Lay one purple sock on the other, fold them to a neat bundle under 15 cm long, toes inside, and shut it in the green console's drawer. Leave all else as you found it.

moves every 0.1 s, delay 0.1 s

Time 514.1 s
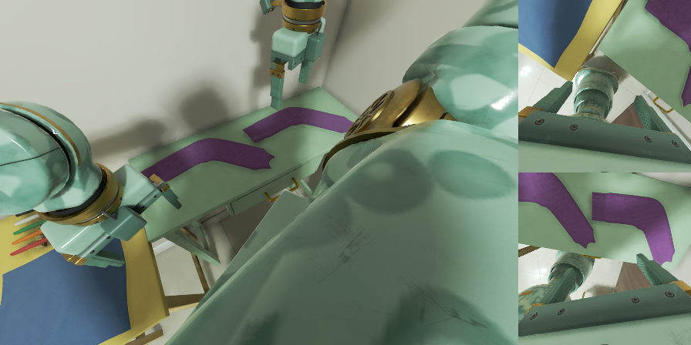C558 R519566342500600500558500582110e578480314 L453585269500600500558500581110e403516217

hold
R501496499 L501496499e504489500
R501489499e502491500 L501489499e510468497
R501481499e503483501 L501480499e515455495
R501476499e503480500 L501475500e516455495
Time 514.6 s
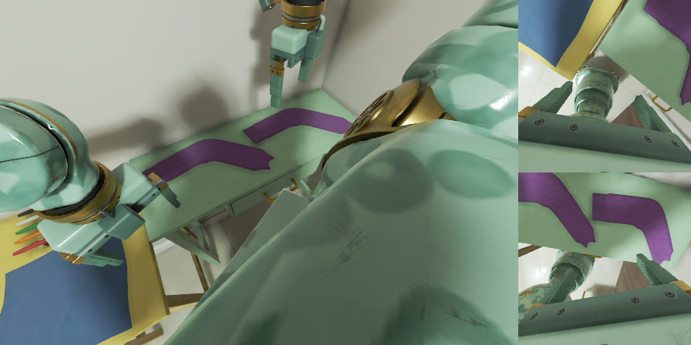C558 R519566342500600500558500581110e578481314 L453585270500600500558500581110e405512217

R501476499e503481499 L501476500e514461495
R500480500500500500500e502482501 L500480500e511468496
R499484501e501482504 L500484500e510472497
R499489500e499485507 L500489500e509477499
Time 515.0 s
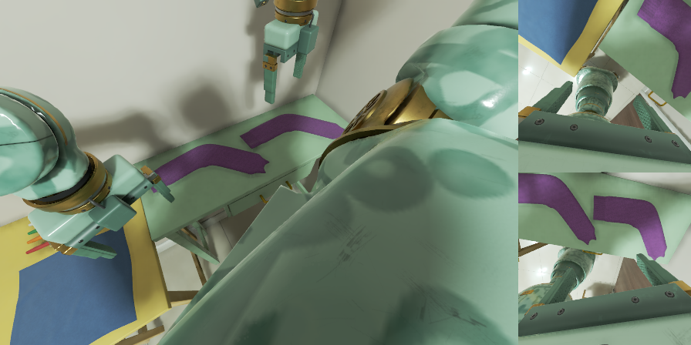C558 R516565345500600500558500581110e576481317 L449584272500600500558500581110e408503218

R500496500 Le506486500
hold
R499500500 L499500500
hold
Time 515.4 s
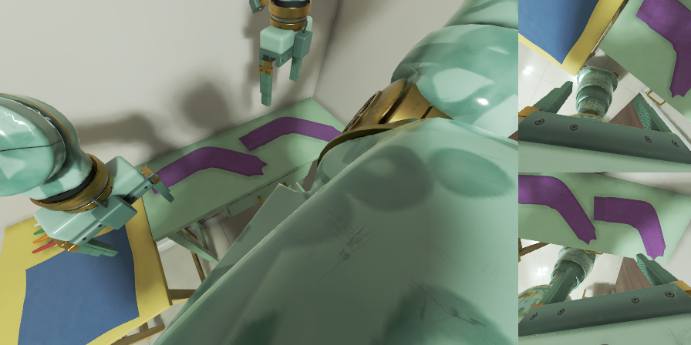C558 R514567346500600499558500581110e574481319 L448586273500600500559500581110e409500218

hold
B500500498
B500500492
B500500483
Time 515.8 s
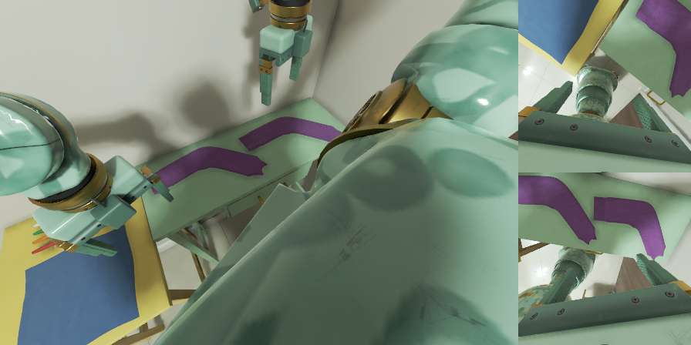C558 R514567345500600500558500581110e574481320 L448586273500600500559500581110e409500218

B500501472
B500501462
B500501454
B500501446
